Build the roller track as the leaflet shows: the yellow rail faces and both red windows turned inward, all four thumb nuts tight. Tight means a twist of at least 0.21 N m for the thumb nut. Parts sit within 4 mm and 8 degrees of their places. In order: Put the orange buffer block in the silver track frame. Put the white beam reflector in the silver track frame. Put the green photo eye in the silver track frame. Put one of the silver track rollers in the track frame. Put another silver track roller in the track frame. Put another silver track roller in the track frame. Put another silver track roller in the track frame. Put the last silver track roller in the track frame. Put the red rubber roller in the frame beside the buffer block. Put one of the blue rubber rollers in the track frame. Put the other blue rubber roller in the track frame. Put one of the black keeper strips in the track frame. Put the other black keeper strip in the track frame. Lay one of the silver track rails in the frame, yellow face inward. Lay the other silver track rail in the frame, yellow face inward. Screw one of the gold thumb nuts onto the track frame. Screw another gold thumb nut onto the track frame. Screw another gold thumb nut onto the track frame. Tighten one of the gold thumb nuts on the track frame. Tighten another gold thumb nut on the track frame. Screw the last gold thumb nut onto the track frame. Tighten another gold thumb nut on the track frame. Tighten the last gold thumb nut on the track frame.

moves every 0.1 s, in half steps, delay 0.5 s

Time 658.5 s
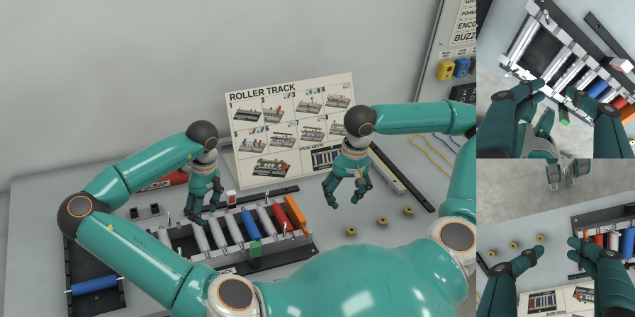C538 R570703475499600499401499486035t500474645i512526646m488526646e645652482 L479709463501600500551500586032t500525646i512476647m488476647e428660409

L390528452500450500500
L391530449500450500500
L392532451501456502500
L397534453501468502500
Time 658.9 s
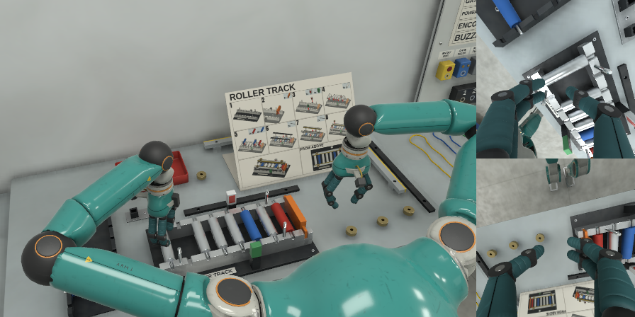C538 R570703475499600499401499486035t500474645i512526646m488526646e645652482 L455716453501600500516500599032t500525646i512476647m488476647e422661386

L411536461500478500500
L441536473
L469528486
L488514496499500503500
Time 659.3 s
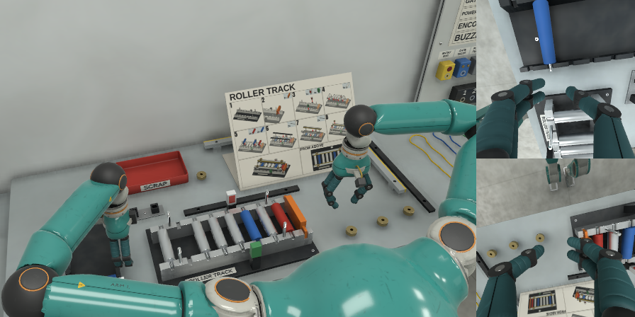C538 R570703475499600499401499486035t500474645i512526646m488526646e645652482 L431722442501600500479500598032t500525646i512476647m488476647e422659368

hold
hold
hold
hold
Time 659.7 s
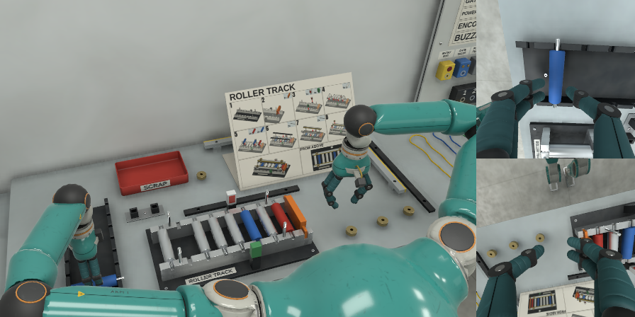C538 R570703475499600499401499486035t500474645i512526646m488526646e645652482 L418730436501600500470500595032t500525646i512476647m488476647e423658362

L503516501
L503530501
L503536501
L501532502t500495500i500505500m500505500
L500522500i500506500
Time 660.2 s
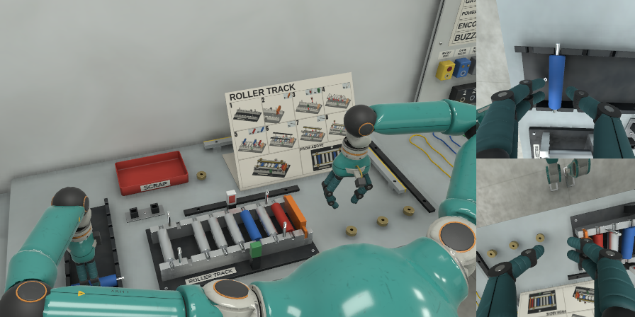C538 R570703475499600499401499486035t500474645i512526646m488526646e645652482 L417730436500600500470500595032t500525646i512476647m488476647e423658363

L500510500t500495500i500506500m500506500
Lt500497499i500503499m500502499
Lt500491496i500507497m500506497
Lt500486494i500511496m500510496
